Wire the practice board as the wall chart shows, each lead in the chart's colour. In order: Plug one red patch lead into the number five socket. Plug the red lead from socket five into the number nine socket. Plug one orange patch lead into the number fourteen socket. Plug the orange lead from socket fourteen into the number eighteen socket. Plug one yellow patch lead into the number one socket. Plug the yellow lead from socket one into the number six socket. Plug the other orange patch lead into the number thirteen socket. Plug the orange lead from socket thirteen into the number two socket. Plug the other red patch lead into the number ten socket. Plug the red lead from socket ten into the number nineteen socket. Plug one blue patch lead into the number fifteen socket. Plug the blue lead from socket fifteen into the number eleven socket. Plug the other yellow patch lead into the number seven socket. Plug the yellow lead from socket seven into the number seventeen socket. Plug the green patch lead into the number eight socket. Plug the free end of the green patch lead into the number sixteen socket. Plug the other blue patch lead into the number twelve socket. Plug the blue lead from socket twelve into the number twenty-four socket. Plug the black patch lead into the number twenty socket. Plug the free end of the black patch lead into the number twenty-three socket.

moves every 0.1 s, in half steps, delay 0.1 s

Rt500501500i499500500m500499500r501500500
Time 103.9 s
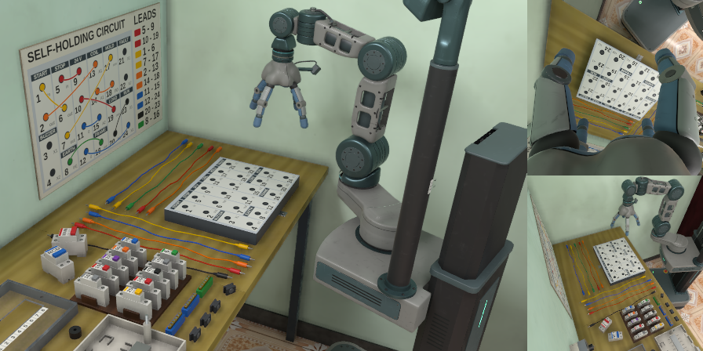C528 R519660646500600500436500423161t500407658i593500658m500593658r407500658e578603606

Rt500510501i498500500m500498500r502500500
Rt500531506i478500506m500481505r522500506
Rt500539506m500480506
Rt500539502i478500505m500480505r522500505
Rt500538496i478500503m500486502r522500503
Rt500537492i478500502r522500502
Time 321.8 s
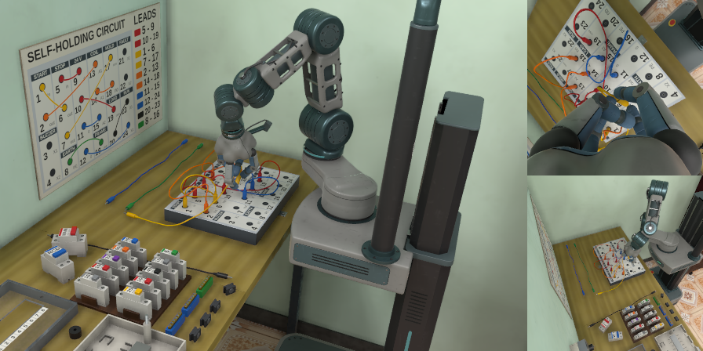C528 R494692614516587546472549417000t500528621i510500657m500544658r490500656e529592603

R504556509522500494500
R502560507e465530468
R501550502
R502538501
R501528498
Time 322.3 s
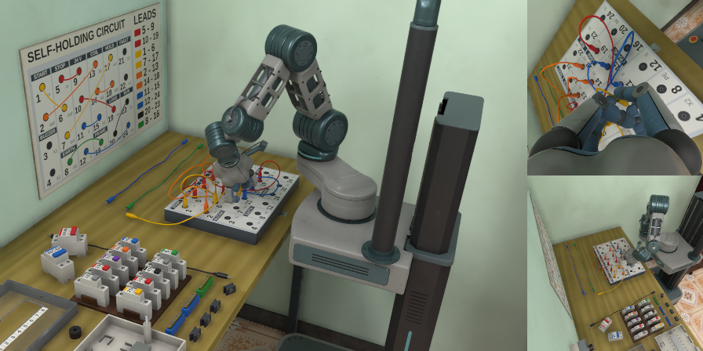C528 R494705616520578559474562426000t500528621i510500657m500544658r490500656e519599594

R499516498
R499508496
R498504493
R496504491
R496504491m500496499
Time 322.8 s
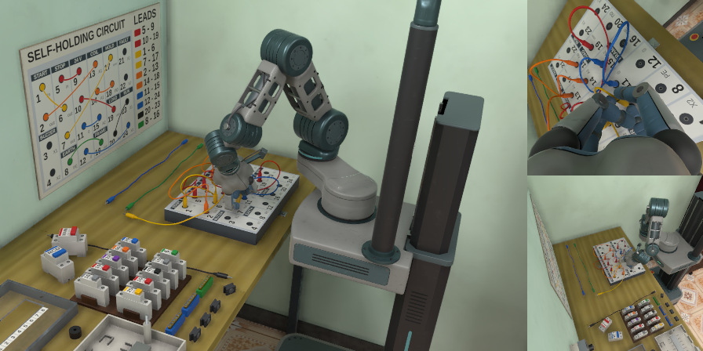C528 R494708615520579558474562426000t500528621i510500657m500543658r490500656e517600593

R496502493m500496499
R496498491504500499500m500496498
R495496488509500496500
R493496486514500495500
R494498484514500495500m500501501
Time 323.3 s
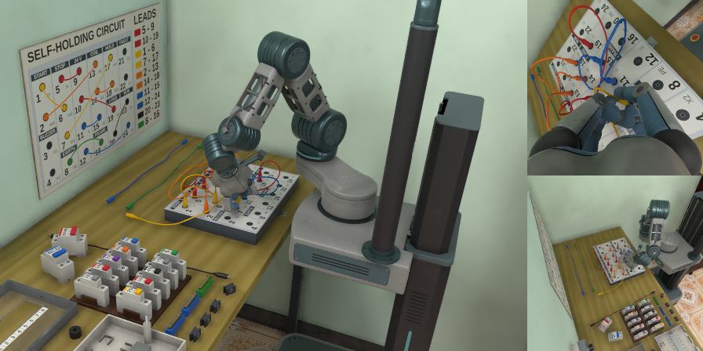C528 R493708613522576562475566429000t500528621i510500657m500538656r490500656e514602588

R494498482512500495500
R494500482509500498500
R494500484498500501500
R495500488486500505500
R497500497471500509500
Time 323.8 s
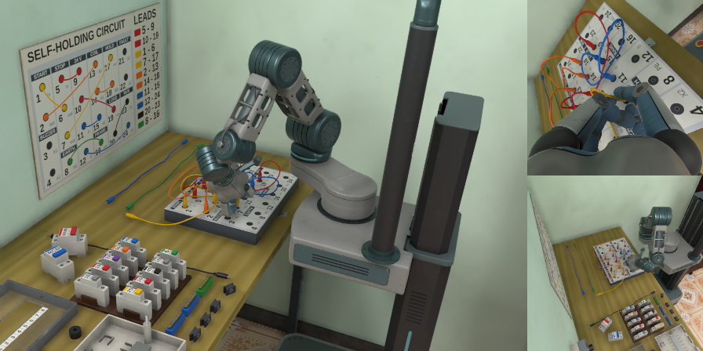C528 R492707609523572565476569432000t500528621i510500657m500540657r490500656e512603585

R501500504461500513500
R504502507461500514500
R501506504466500512500
R499510502480500507500
R499516502
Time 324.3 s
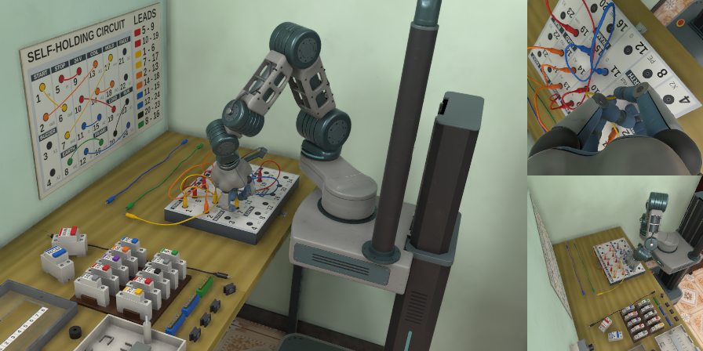C528 R492708609514590541470544415000t500528621i510500657m500540657r490500656e525595601

R500518500
R500518500m500501500
hold
hold
R498504499
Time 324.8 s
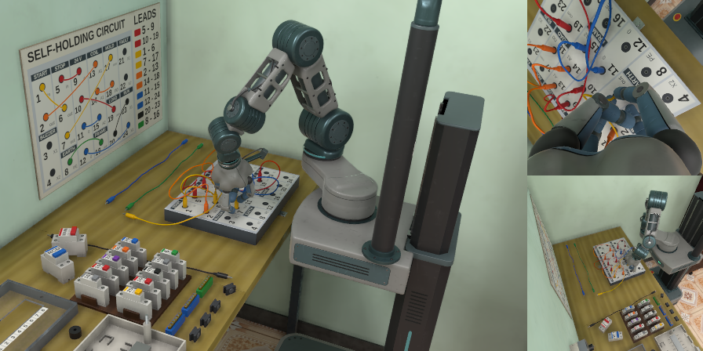C528 R492710609514591540470542415000t500528621i510500656m500540657r490500656e524596601

R500496500
R500496500
hold
hold
Ri508500500m500505500r492500500
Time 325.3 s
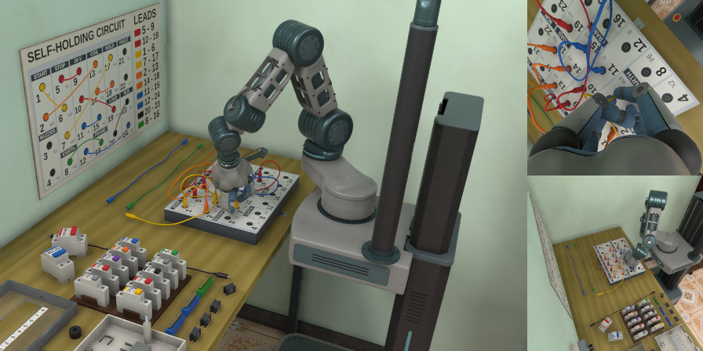C528 R492709609514591540470542414000t500528621i510500657m500541657r490500656e525596601

hold
Ri508500500r492500500
Ri508500500r491500500
Ri505500501r495500501
Ri503500501r498500501
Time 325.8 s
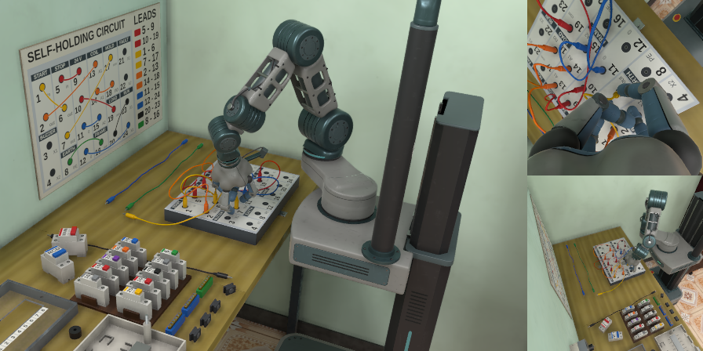C528 R492709609514591540470542414000t500528621i520500656m500545657r479500656e525595601

Ri500500501
Rr501500501
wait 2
R499482502493500502500
R499460502486500505500
R498434506477506508500
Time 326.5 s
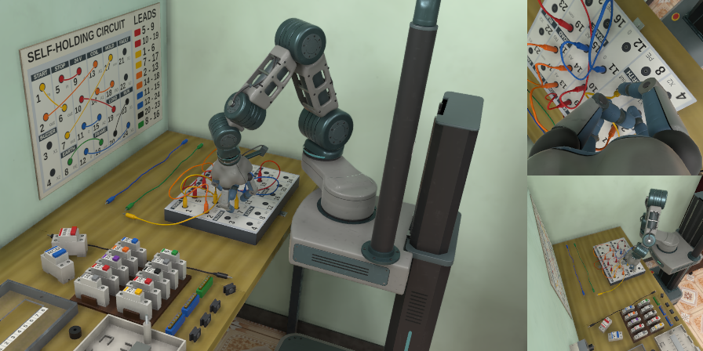C528 R492705609512593536470538412000t500528621i520500657m500545657r480500657e529593605

R493416504468512512500
R478414505465526516500
R461428506467540516500
R434454505473552516500
R414478504480562513500
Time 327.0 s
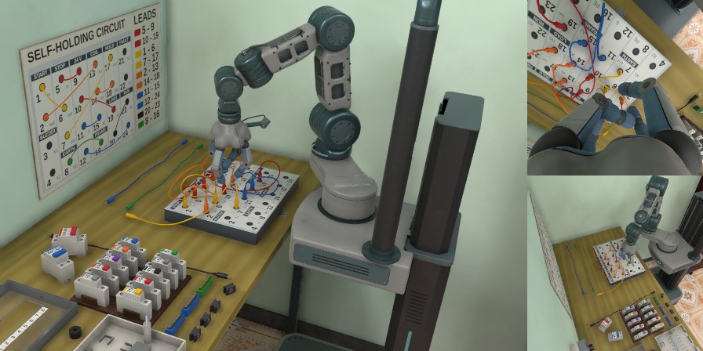C528 R483686609504600506442507419000t500528621i520500657m500546657r480500657e544590617

R400492502489568510500
R392498500495568505500
R391502498497568503500e408530494
R391502498499570502500
R390502500501572502500
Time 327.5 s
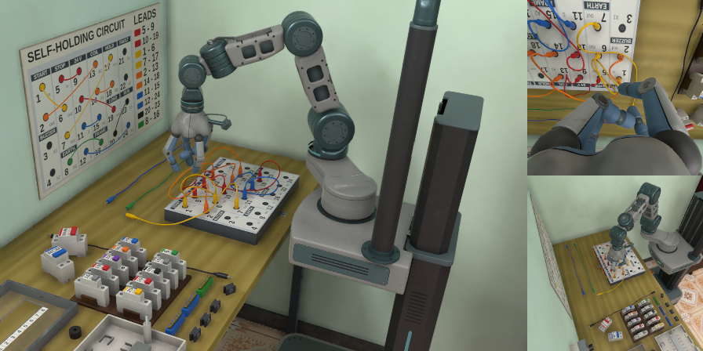C528 R456685609501600500405501468000t500528621i520500657m500546657r480500657e522595616

R387502497501570502500
R389506497502568501500
R393512498499564502500
R399534498499554502500
R409556499501542502500
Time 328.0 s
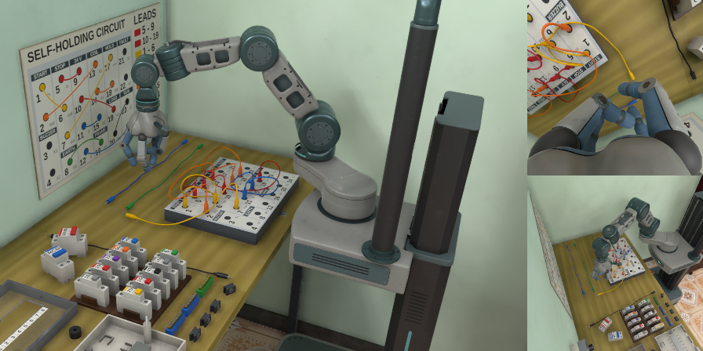C528 R427688609501600499404501527000t500528621i520500657m500546657r480500657e496606612

R428576498501528502500
R447584498501518502500
R467570500
R484548500499502502500
R496524499499500502500
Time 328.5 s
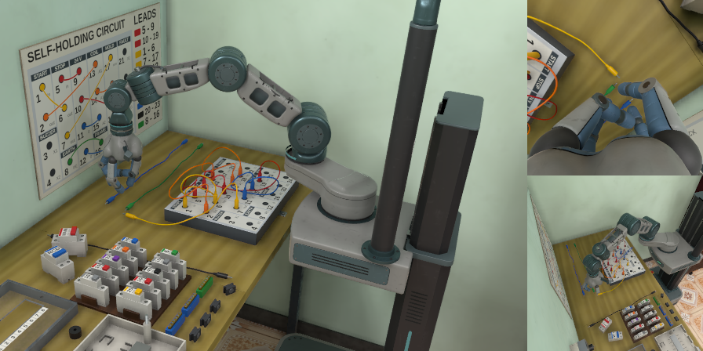C528 R414706609501600500409501542000t500528621i520500657m500546657r480500657e482618610

hold
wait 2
R500500500
hold
hold
R510510492499500496500
